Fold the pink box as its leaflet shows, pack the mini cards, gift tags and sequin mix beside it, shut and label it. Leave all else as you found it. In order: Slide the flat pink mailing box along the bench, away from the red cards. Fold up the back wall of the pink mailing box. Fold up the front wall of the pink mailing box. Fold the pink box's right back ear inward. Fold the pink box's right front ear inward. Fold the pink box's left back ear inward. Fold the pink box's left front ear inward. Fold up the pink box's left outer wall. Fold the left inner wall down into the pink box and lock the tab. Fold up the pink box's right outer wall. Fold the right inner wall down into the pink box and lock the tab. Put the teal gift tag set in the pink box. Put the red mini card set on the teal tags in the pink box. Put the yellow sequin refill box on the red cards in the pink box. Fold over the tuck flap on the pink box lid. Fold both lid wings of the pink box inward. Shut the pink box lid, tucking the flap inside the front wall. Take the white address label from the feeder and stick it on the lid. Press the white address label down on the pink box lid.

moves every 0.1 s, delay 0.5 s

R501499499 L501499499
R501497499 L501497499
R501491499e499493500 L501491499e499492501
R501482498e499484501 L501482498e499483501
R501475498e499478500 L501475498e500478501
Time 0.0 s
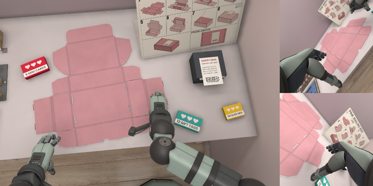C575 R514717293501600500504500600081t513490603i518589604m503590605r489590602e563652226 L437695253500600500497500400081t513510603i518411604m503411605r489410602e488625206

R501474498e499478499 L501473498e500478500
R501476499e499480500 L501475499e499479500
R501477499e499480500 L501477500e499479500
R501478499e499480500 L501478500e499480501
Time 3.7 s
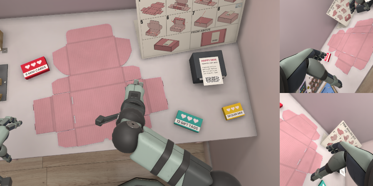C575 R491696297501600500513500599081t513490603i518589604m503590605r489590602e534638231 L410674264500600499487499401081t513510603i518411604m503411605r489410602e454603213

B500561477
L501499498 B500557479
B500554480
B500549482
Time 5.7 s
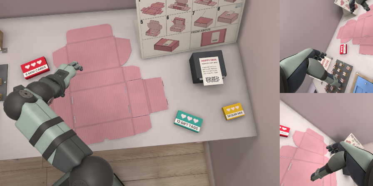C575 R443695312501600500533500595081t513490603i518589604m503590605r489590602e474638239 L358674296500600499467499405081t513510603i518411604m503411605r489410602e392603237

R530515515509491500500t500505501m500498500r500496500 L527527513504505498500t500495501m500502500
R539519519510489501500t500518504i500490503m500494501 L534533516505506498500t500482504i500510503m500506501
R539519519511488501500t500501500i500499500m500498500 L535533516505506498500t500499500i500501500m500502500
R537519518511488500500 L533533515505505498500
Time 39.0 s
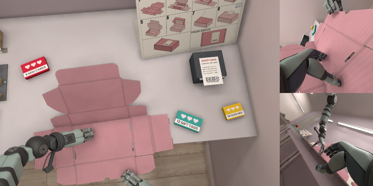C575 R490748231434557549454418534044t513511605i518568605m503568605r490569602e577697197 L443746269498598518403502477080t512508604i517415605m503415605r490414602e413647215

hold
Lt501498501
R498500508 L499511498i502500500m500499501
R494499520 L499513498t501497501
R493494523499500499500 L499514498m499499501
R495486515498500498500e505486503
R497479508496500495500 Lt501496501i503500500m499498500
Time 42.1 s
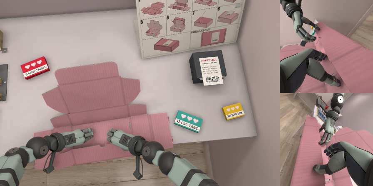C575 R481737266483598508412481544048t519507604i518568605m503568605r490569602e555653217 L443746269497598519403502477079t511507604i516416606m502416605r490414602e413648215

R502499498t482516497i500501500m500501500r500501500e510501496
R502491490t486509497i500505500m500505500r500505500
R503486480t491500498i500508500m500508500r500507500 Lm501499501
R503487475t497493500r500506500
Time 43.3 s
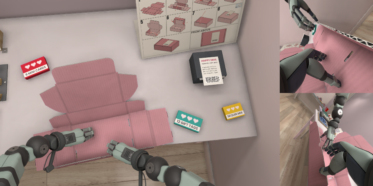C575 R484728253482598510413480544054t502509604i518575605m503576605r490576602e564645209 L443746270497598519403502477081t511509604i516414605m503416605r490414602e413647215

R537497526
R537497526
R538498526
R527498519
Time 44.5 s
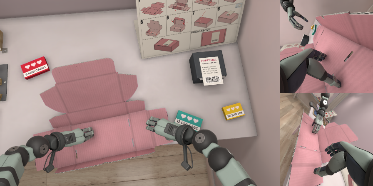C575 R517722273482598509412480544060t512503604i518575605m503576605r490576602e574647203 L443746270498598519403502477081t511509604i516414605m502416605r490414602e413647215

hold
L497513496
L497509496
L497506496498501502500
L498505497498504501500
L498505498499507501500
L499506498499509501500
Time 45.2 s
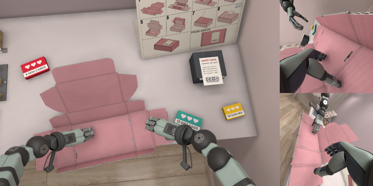C575 R517722273482598509412480544060t512503604i518575605m503576605r490576602e574647203 L443746270498598519403502477081t511509604i516414605m502416605r490414602e413647215

L499506499499509501500i501501500
hold
hold
L499509497
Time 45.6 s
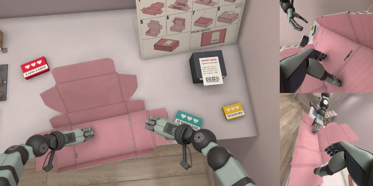C575 R517722273482598509412480544060t512503604i518575605m503576605r490576602e574647203 L443746270498598518402501482081t513508604i516414605m502415605r490414602e413648215

L499511497
L498512497
hold
hold
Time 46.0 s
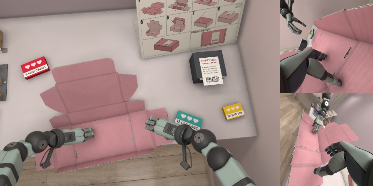C575 R517722273482598509412480544060t512503604i518575605m503576605r490576602e574647203 L443746270499598519401501489080t514508604i516415606m502416605r490414602e413650215

R499500499 L498512496 B501500500
R499500496 L498512493 B504500500
R500500493 L499512489 B507500500
R501501492 L499512488 B510500500
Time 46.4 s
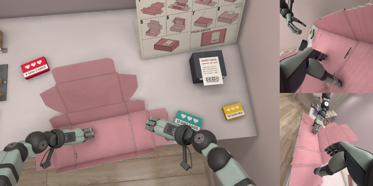C575 R517722273482598509412480544060t512503604i518575605m503576605r490576602e574647203 L444746270500598519401502489080t513509604i516416606m502417605r490414602e413650215

R500501492 L499512488 B510501500
R500500494 L499512490 B507501500
B503500500
L497512496
hold
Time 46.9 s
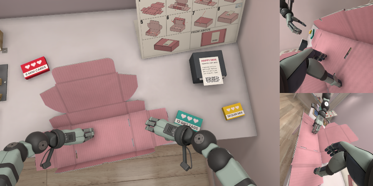C575 R517722273482598509412480544060t512503604i518575605m503576605r490576602e575647204 L444746270500598519401502489080t513510604i516416606m502417605r490414602e413649218

hold
hold
R502503517495506500500 L498506499499500501500
R505505533490512500500 L497511498498501502500
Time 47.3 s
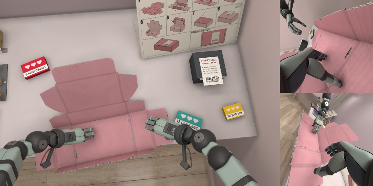C575 R517722273482598509412480544060t512503604i518575605m503576605r490576602e576646205 L444746270500598519401502489080t514510604i516416606m502417605r490414602e413647219

R506506540488514500500 L497512498
R505506540488515500500 L497512497
R502513537488515500500
R498520534489515500500
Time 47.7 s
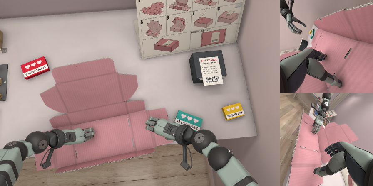C575 R517722274482598509413480545060t513503604i518575605m503576605r490576602e575647206 L444746270500598519401502489080t513510604i516416606m502417605r490414602e413647219

R495528530489515500500
R493532527489515500500
R490533522490514500500
R485532516491512500500
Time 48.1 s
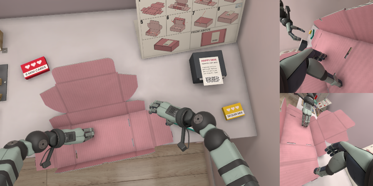C575 R520725290482598495425489565060t513503604i518575605m503576605r490576602e563653217 L444746270500598519401502490080t514510604i516416606m502417605r490414602e413647219

R476525500495507500500
R472514484
R485501478
R499495477500500500500
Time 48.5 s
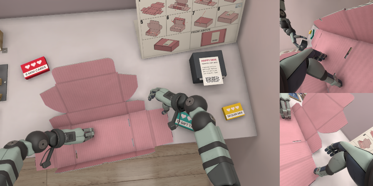C575 R518737302479596482440502580060t513503604i518575605m503576605r490576602e548667225 L444746270500598519401502490080t514510604i516416606m502417605r490414602e413647219

R506490475503502501500
R503486471507503501500e541479481
R495487469509504500500
R486489471509505499500
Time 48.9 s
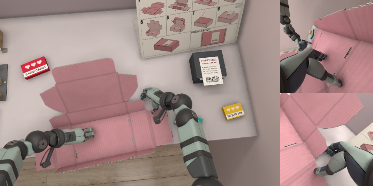C575 R508745300477595479448506585060t513503604i518575605m503576605r490576602e547668226 L444746270500598519401502490080t514510604i516416606m502417605r490414602e413647219

R477493473509506497500 L497512498
R471496476508508496500
R467499483504509495500
R466502491500508495500i501500500
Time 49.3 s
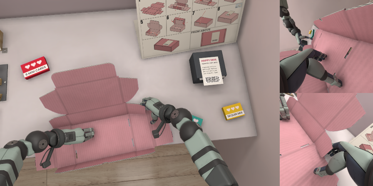C575 R509741289476596486451500587060t513503604i517576605m503576605r490576602e562659219 L444746270500598519401502490081t514510604i516416606m502417605r490414602e413647219

R465505499498506496500
R467508506498505497500
R472513513
R478514517
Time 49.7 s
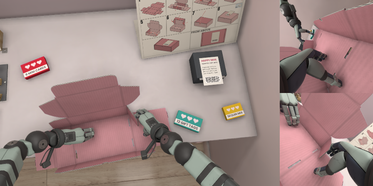C575 R500738279479598501460491591060t513503604i517576605m503576605r490576602e562654218 L444746270500598519401502490081t514510604i516416606m502417605r490414602e413648219

R487510512
R497502504
R508487493i500501500e513492495
R516472487e524481489
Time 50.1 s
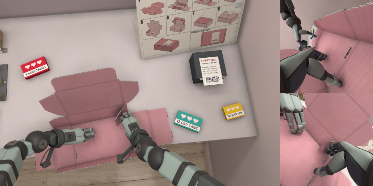C575 R486740279485599500468495595060t513503604i518575605m503576605r490576602e548655224 L444746270500598519401502490081t514510604i516416606m502417605r490414602e413648219

R519460492e522475487
R519456499e519475486
R517464496501498500500
R515477488502495500500
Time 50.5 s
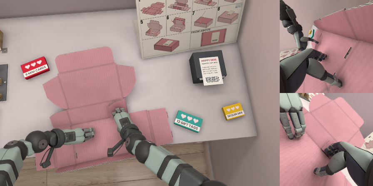C575 R482743282485599500468495595060t513503604i518575605m503575605r490576602e546655225 L444746270500598519401502490081t514510604i516416606m502417605r490414602e413647219

R516488480505490501500
R518495475507486502500
R520498473508484503500
R520498473509484503500
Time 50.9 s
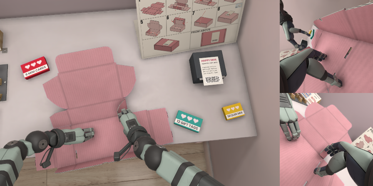C575 R490726280485599501468494595060t513503604i518576605m503576605r490576602e556645218 L444746270500598519401502490081t514510604i516416606m502417605r490414602e413647219

R520499472509484503500
R519501473509484504500
R514511479509484504500
R508521486509484503500
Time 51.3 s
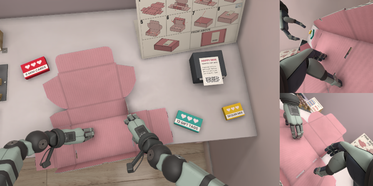C575 R497721270482598506454486587060t513503604i518576605m503576605r490576602e571645209 L444746270500598519401502490081t514510604i516416606m502417605r490414602e413648219

R502529493509484502500
R499532498508484502500
R497533501506488502500e494522512
R497530504504493502500
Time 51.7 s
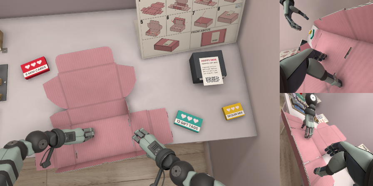C575 R505721259474595515436472571060t513503604i518576605m503576605r490576602e586653196 L444746270500598519401502490081t514510604i516416606m502417605r490414602e413648219

R499517511502497501500
R500502519
R495494526499500499500
R489493529498500497500
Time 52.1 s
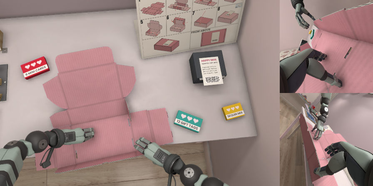C575 R506733256467592520423462551060t513503604i518576605m503576605r490576602e586662198 L444746270500598519401502490081t514510604i516416606m502417605r490414602e413648219

R481493529498500496500
R475495525497500495500t499501500
R470498518497500494500t499502500
R466500511496501493500
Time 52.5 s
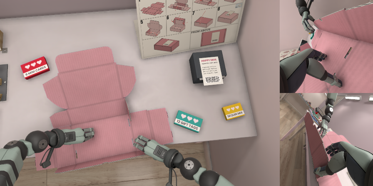C575 R506739262465591520421459546060t513503604i518576605m503576605r490576602e582664203 L444746270500598519401502490081t514510604i516416606m502417605r490414602e413648219

R466502502496502493500t499503500e472494518
R467503494497503493500e476495514
R470505485497502495500
R475507479498502497500
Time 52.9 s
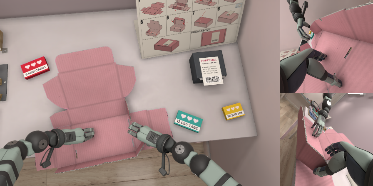C575 R498736273471594517419466548062t513501604i518576605m503576605r490576602e571660213 L444746270500598519401502490081t514510604i516416606m502417605r490414602e413648219

R482508474499501498500
R489509472
R495506482t502501501
R499501496
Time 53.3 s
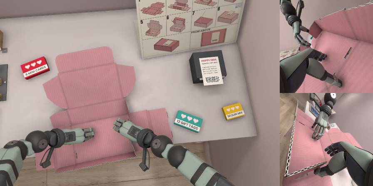C575 R485737274479597513417476551060t512503604i518576605m503576605r490576602e562658219 L444746270500598519401502490081t514510604i516416606m502417605r490414602e413647219

R502488514t502500500
R505475526t502499500
R510466527
R513462520t500497500i500502500m500502500r500502500
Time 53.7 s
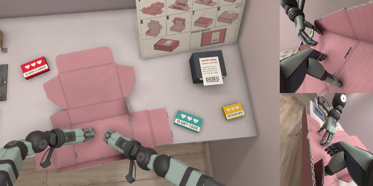C575 R477740262483598511417480552059t511504604i518576605m503576605r490576602e559658220 L444746270500598519401502490081t514510604i516416606m502417605r490414602e413648219

R510464511t500494500i500505500m500505500r500505500e508483491
R502472504499500499500t499491500i500508500m500508500r500509500e503487494 L497510498
R492496503497498496500t500491500i500508500m500508500r500508500 L497498498t499498501i502498500m501497501r500499500
R484521505496496492500 L496484497498499501500t499495501m501502501r500502500
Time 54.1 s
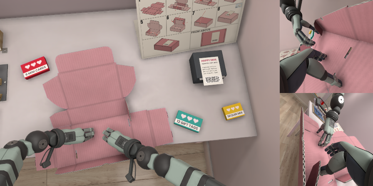C575 R479733269483598511417479552059t513504605i518576605m503576605r490576602e559653219 L444746270500598519401502490081t514510604i516416606m502417605r490414602e413647219

R485535505495494490500 L493472495497493499500t500493501i501502500m501505500r500505500
R490536502495494491500t500499500 L489467491495486497500t500491501i500506500m500508500r500509500
R494537500496496493500 L488466489495482496500t500491500i500509500m500504500r500505500
R495537501497497494500 L487468489494481496500i500503500m500505500r500505500
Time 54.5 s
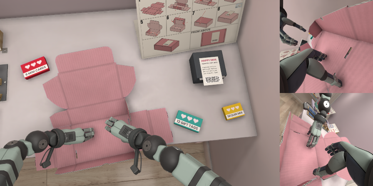C575 R482721272483598511417480553069t513498605i518581605m503580605r490581602e561647217 L444746270500598519401502490081t514510604i516416606m502417605r490414602e413648219

R498531501 L482474491494482496500t500502499i500503500r500503500
R499523501 L477480493494482495500t500504498
R500516500 L472488494494482495500t500500499
R501513498 L469494494494482496500t500486500i500505500m500504499
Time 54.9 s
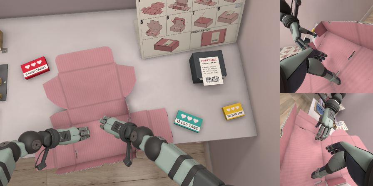C575 R477733275495600502412494547080t513493604i518586605m503585605r490586602e548650223 L441737269499599513402502479071t513503605i518418606m503420606r490418602e411638215

R502513498 L467497496494482496500t500499500i500499500m500500499
R502513498m500503501 L470499497494483496500t500501500i500499500m500499500
L481500499496489497500
Rt500502501m500505502
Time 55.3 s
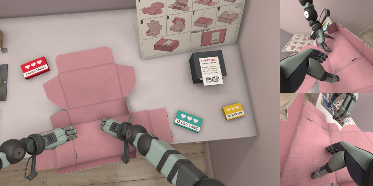C575 R475746276499600500411499545079t513493604i518586605m504584605r490586602e541658226 L432725265504600504414506450063t513500605i518424606m503424606r490423602e403626207

Rt500503501 L500500501
Rm500507502
Rt500504501
R503513497m499508501
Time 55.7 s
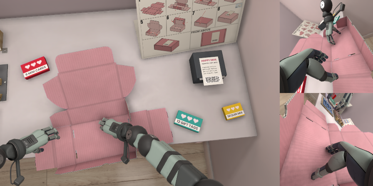C575 R475746276498600502411498545080t513491604i518586605m504583604r490586602e541659226 L419724262510600498429505430058t513496605i518424606m503425605r490424602e396626203

Rt500504501m499508501
Rm499509501 L500501502
hold
Rt500504501m499510501
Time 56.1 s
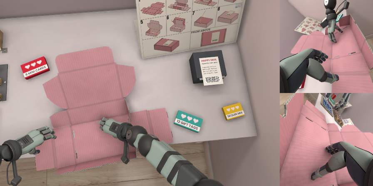C575 R475746276498600502411497545080t513492604i518586605m504583605r490586602e541659226 L419724262510599497430505429060t513497605i518424606m503424605r490424602e396626203

Rt500505501 L500500501
Rm499510500
Rm499511500 L493500501499496499500
Rm498511500 L480499499496489497500
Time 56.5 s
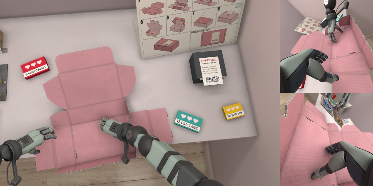C575 R475746276498600502411497545080t513492604i518586605m504583605r490586602e542659226 L419724263510599497430505429060t513497605i518424606m503424605r490424602e396626204

L473502501494483496500
L473508508494481496500
Rm498512499 L481515515494482496500
L490520520494482495500
L495522522494482495500
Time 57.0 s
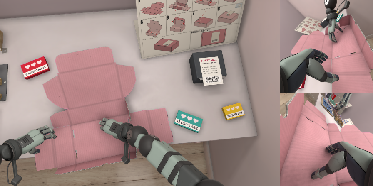C575 R476746276498600502411497545079t513493604i518586605m504584605r490586602e542659226 L417723263511599497433505426060t513497605i518424606m503424605r490424602e394626202

L497522523495482496500
Rt500506501m499505500 L498521523495483497500
Rm500501501 L497522523496486497500
Rt500507501i499500500m500499501 L501522522497491498500
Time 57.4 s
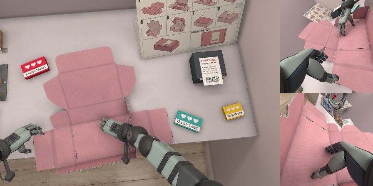C575 R475746276498600502411497545081t512492604i518586605m503587605r490586602e541659226 L408727266519598492455501411060t513497605i518424606m503424605r490424602e390631204

Rm500498501 L507522518499496499500
Rm501496501 L517518510
Rt499506501i500499500m501495501 L526513499
Rm501494502 L525506495
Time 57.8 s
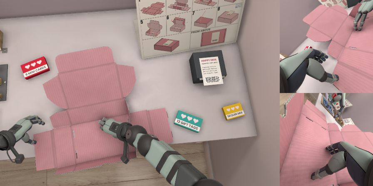C575 R475746276499600501411498545081t513492604i518586605m502593605r490586602e541659226 L407737276527596489480495402060t513497605i518424606m503424605r490424602e390641210

Rm501492502 L513504495
Rm501491502 L504504497i500500499
Rm501489502
Rm501488502 Lr500501501
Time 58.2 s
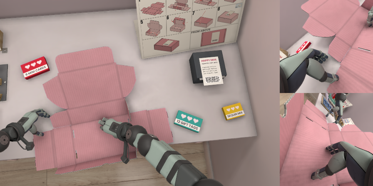C575 R475746276499600501411499545081t513491603i517586605m503593604r490586602e541658226 L411745282529595490485494401060t513497605i518424606m503424605r490424602e394647214

Rm501487502
Rm501486502
Rm501484502 L501504498
Rm501483502 L501503495
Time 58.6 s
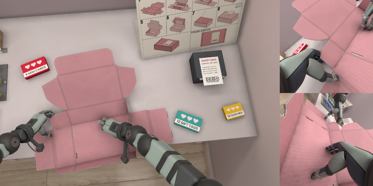C575 R475746276499600501411499545081t513491603i517586605m503593604r490586602e541659226 L416745281529595491486495401060t513497605i517424605m503424605r490423602e395646215

Rm501483502 L500501488498500499500r500501501
Rm502483502 L501496480499499499500r500503501
Rt498506501 L505488475503499500500i500501501
Rm501484502 L512482476507497502500r500501500
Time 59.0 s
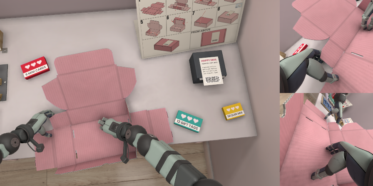C575 R475746276499600501411498545081t513491603i517585605m503591604r490586602e541659226 L416745281529595491486495401060t513497605i517424605m503424605r490423602e396646215

Rm501484502 L520481479508496504500
Rm501483502 L527484483508494505500r500499499
L532489488507492507500i501501500
L535494493504491508500i501501500
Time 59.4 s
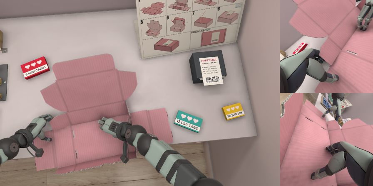C575 R475746276498600501411498545081t513491603i517585605m503588604r490586602e541659226 L417743274529595493487497401060t513497605i517424605m503424605r490425603e394640212

L538498500500491506500
L536503508498492504500
L533508514497494503500
Rm502487502 L527513518497496502500
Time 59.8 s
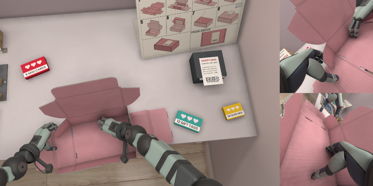C575 R475746276498600502411497545081t512492603i517585605m503585605r490586602e541659226 L426736267522597507496508400060t513497605i517424606m503424605r490424602e402630209

L519518521
L511517518
L505510510
L499495500i500499500
